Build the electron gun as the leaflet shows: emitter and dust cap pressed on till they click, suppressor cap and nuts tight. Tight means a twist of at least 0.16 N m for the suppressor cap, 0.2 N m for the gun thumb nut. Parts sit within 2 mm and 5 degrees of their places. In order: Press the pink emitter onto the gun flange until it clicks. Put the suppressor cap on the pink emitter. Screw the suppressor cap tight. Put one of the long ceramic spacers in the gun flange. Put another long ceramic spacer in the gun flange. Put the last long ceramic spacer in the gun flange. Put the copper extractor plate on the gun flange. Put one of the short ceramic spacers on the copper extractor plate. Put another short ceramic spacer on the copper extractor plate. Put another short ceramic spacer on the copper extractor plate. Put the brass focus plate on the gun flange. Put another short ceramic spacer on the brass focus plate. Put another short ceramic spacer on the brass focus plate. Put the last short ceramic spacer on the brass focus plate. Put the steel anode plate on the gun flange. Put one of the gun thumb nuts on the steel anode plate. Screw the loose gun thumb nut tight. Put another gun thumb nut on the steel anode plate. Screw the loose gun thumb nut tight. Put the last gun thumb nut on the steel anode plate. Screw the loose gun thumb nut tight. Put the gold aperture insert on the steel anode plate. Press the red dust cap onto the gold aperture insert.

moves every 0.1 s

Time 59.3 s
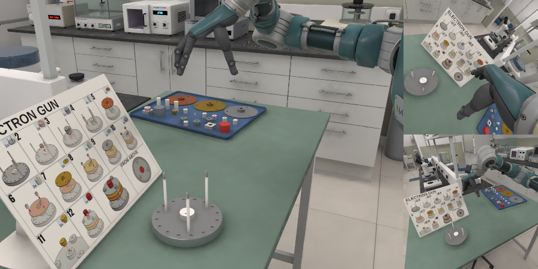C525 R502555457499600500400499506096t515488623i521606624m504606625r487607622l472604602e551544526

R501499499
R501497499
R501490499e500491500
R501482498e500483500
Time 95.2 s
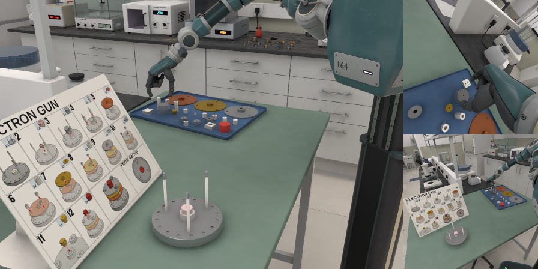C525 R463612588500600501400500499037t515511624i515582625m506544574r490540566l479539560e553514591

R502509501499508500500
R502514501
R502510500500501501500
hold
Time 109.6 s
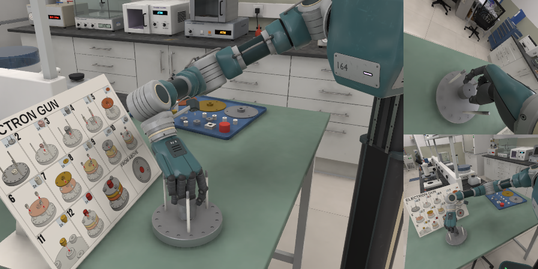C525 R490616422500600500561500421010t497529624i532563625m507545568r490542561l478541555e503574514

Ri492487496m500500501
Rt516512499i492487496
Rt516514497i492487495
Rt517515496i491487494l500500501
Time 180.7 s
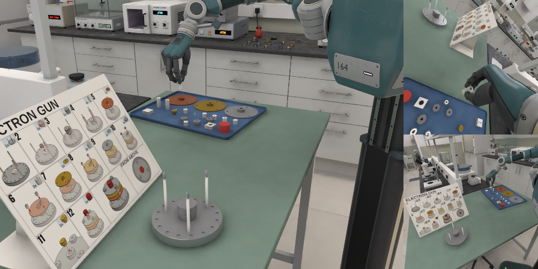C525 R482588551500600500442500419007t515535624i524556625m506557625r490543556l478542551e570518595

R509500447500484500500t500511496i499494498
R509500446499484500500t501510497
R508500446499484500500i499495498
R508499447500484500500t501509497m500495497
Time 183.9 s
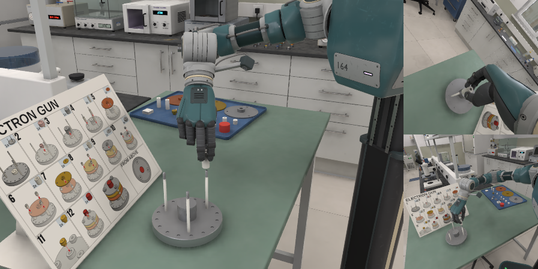C525 R501592430500600499496499400008t515534624i524556625m506557625r490542557l478541552e500558535

Rt501507498i499496499m500497498
Rt501511497i499494498m500495497
Rt501513496i498493498m500493497r500501499l500501499
Rt501513496r500501498
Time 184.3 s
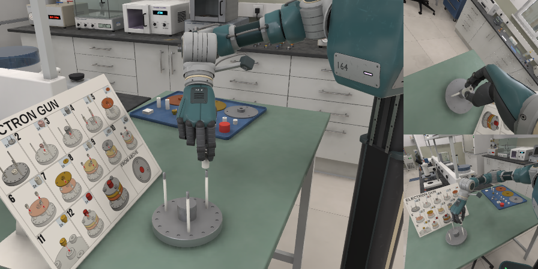C525 R501592430500600500496499400007t515535624i524556625m506557625r490542558l479541553e500558535

hold
Rt501511497m500494498l500500499
Rt501510497i499494498m500495498
Rt501509497i499495498
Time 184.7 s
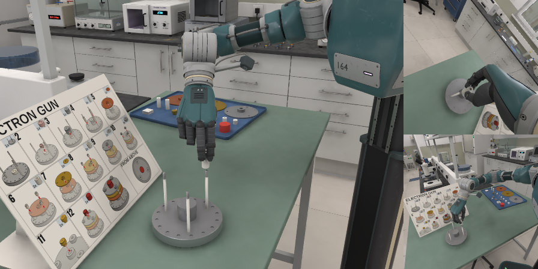C525 R500592430500600500496499400007t515535624i524556626m506557625r490543556l478541551e500558535

Rt500508498m500496498
R502500500t500506498i499497498m500497498
R503501500499500500500i499497499e501499505
R503503500498500500500l501500501e502501506
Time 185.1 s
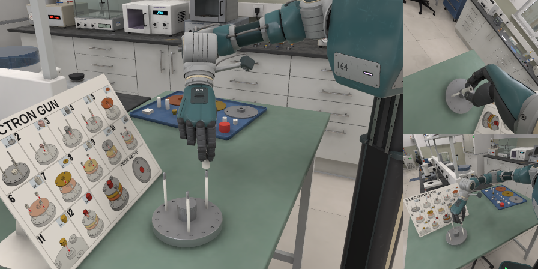C525 R501592430500600499496499400008t515534624i524556625m506557625r490543556l478541551e500558535

R502504500t501509497i499496499m500496498e502502505
R502505500t501512497i499494498m499494498e501502503
R502505500l500500499
R501505499
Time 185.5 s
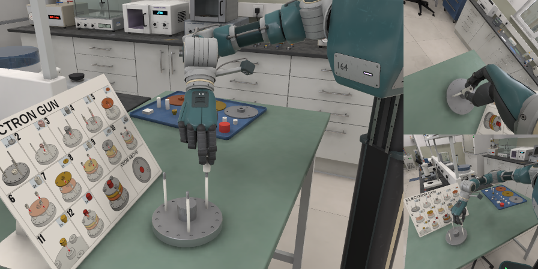C525 R501595430500600498496498400007t515535624i524556625m506557625r490543556l479541552e500559536

R501505499t501510497
R502504500t500507497i499495498m500496498
R502502500t500505498i499496498m501497498
Rt500504499i499497499m501498499l500500501
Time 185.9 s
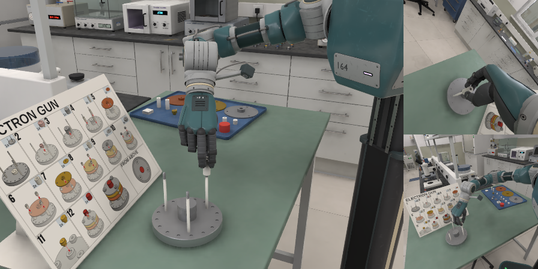C525 R501596430500600498496498400007t515535624i524556625m506557625r490543556l478541551e501560536

Rt500506498m500497498r499500501
Rt501511497i499495499m500495498
R501504500t501512496
R501513500r500500499
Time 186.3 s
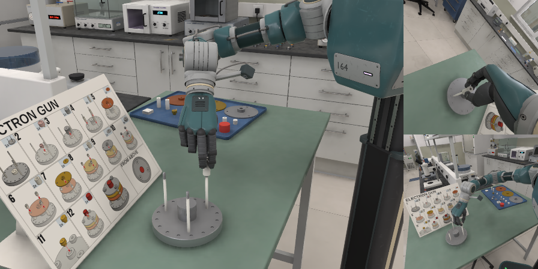C525 R501597430500600498496498400007t515535624i524556626m507557625r489543557l478541552e501560536

R502523500t501510497l500500499
R502529499t501508498
R502532500i498495498
R502531500
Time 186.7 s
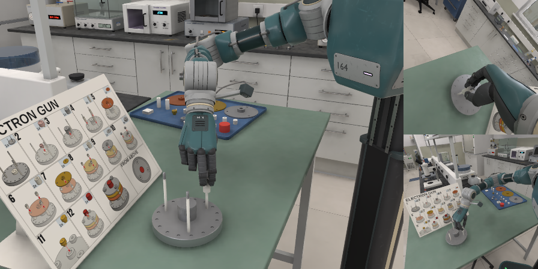C525 R501609430500600498496498400007t515535624i524556626m507558625r490543556l478541551e503565537

R502527500t501507498i499496498m499496498
R502520500
R502512500
Rt501510497i498494498m500494498
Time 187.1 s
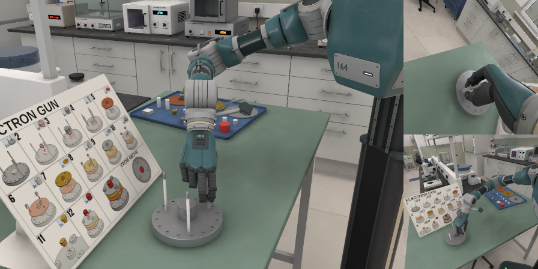C525 R501618430500600498496498400007t515535624i524556625m506558625r490543556l478541551e505569537

Rt501512496i498493498m500493497
Rt502513496
Rt502512496
Rt501507498i499496498m500496498
Rt500501500i500499500m500499500
Rt500499500i500501500m500501500
Rt500498500i500502500m500502500
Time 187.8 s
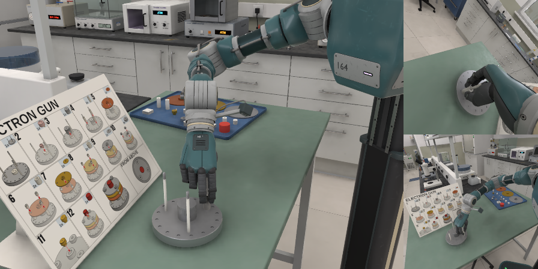C525 R501618430500600498496498400008t515535624i524557626m506558626r490543556l478541551e505569537

Rt500498500i500502500m500502500
Rt500497500i500503500m500503500
Rt500494500i500509500m500507500r500499502l501499502
Ri499507500m500507500r500497503l500499503
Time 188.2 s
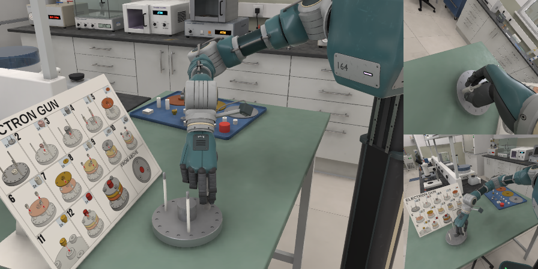C525 R501618430500600498496498400016t514531624i524561626m506562625r490542556l478541551e505569537

R501499499m500505500r500498506l501497504
Rm500501500r500499504l501499505
R501494500t501499500i500501500r500500503
R501482500r500500502l501500503
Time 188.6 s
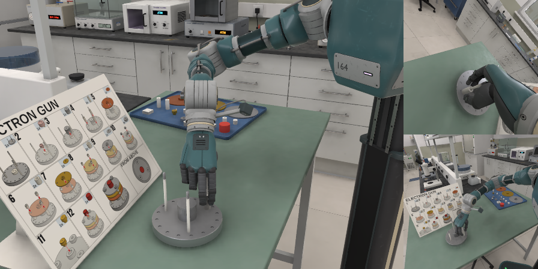C525 R501617430500600498496498400024t515528624i523566626m506567625r490540562l479539557e505569537

R501468499r500500502
R501455499r500500502l500500502e491479500
R500451504500501500500r500500502e492476504
R498457516500503500500r500500502e498478515
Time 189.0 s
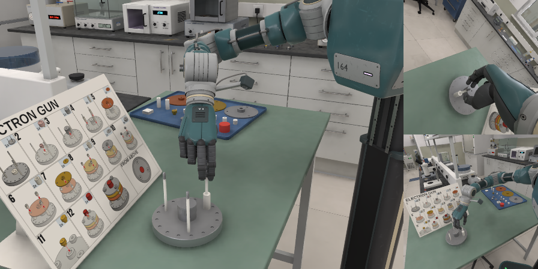C525 R501600430500600497496497400025t515527624i524567626m506566625r490540564l478539559e502561538

R496469529500506500500
R493485542500508500500r500500501
R491496551501510500500
R490500553501511500500
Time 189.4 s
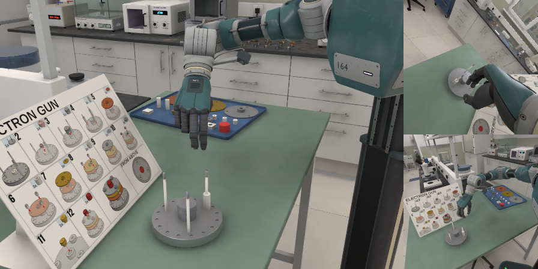C525 R497592448499600497484497401025t515527624i524567626m506566625r490540566l478539559e507554554

R490500552501511500500
R491500552501511499500
R491500552501511500500
R490499553500511500500
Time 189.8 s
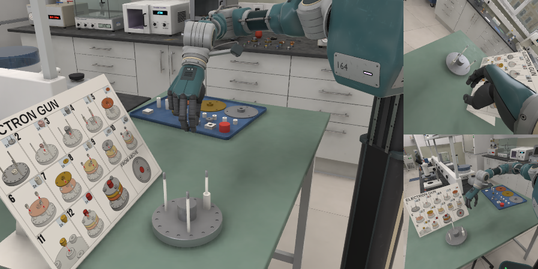C525 R493592471499600498467498406025t515527624i524567626m506566625r490540566l478539559e522546575

R490500553500511500500
R490500553501511500500
R490499552501511500500
R490499552501511500500
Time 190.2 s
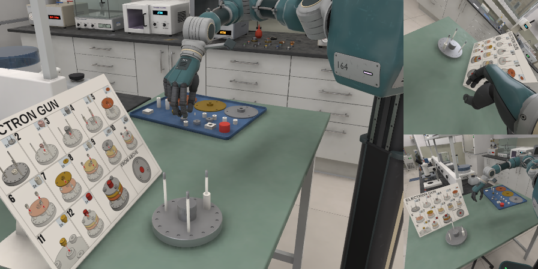C525 R488592495499600498452498413025t515527624i524567626m506566625r490540566l478539559e540532588

R490500553501511500500e538475515
R490500553501511500500e535479511
R490499553500511500500e534481509
R490499553500511500500
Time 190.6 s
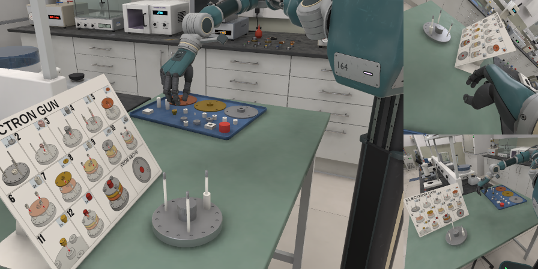C525 R483592519499600499438498422025t515527624i524567626m506566625r490540566l478539559e556522593

R490499553501511500500
R490500552501511500500
R490500552501511500500
R490499552501511500500
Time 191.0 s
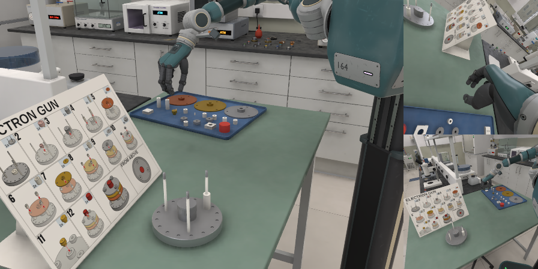C525 R479592542499600499425499434025t515527624i524567626m506566625r490540566l478539559e566517594

R490499553501511500500
R490500553501511500500
R490500552500512500500
R490500552500513500500
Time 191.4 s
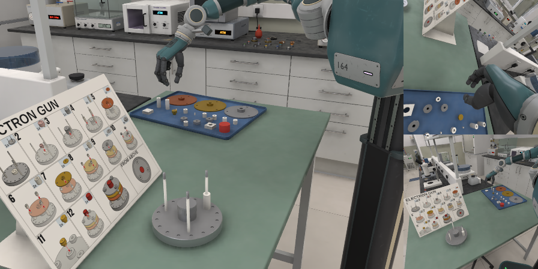C525 R474592566499600499415499447025t515527624i524567626m506566625r490540566l478539559e570517595

R491501550501514500500
R492504545501516499500
R492509542501515499500
R491518543501508500500
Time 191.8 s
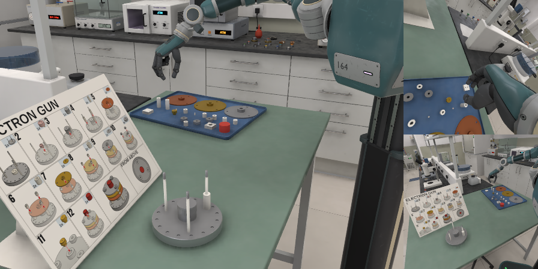C525 R470594587501600500405500468025t515527624i524567626m506566625r490540566l478539559e570518595

R492527540
R495537527
R498540513
R500533503
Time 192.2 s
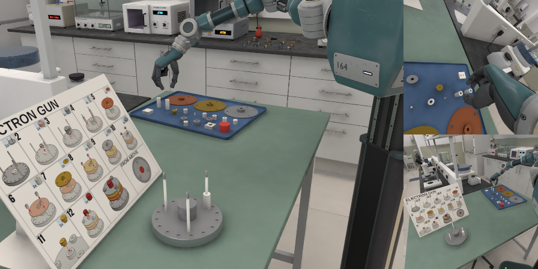C525 R467610600500600499405500469025t515527624i524567626m506566625r490540566l478539559e563527595

R501521499
R501509499
hold
hold
hold
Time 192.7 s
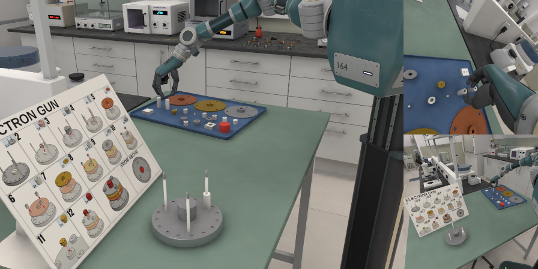C525 R467615600500600500405500469025t515527624i524567626m506566625r490540566l478539559e561529595

hold
R501499498
R501498497
hold
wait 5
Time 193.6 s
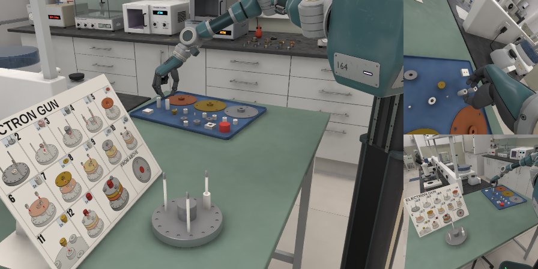C525 R467615600500600500405500469025t515527624i524567626m506566625r490540566l478539559e561529595

R501507499
R501515499
R501517499
R501515499
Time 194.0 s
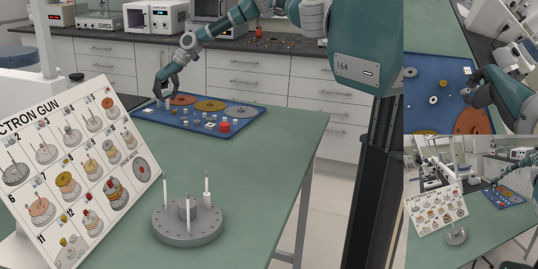C525 R467621600500600500405500469025t515527624i524567626m506566625r490540566l478539559e559531594

R501509499
hold
hold
hold
Rt500505501i500494500m500495500
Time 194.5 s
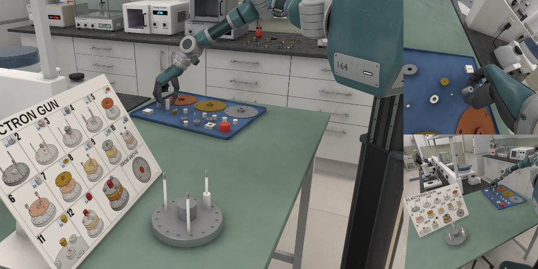C525 R467623600500600500405500469025t515527624i524567626m506566625r490540566l478539559e558532594

Rt500509501
Rt500504500i500494500m500495500
Rt500506500i500495500m500495500
Rt500506498i500496499m500497499
